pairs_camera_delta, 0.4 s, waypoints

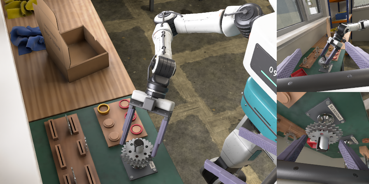R 1 170 1216, -30 95 8, 91 31 -27, 95. L 212 136 930, -71 -41 58, 70 -49 52, 128. Camera 1099, 0 -69 -73

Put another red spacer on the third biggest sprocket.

R: position x=+1 y=-29 z=-7 rotation rx=+11.5 ry=-13.3 rz=-1.8 | L: position x=+0 y=+0 z=+0
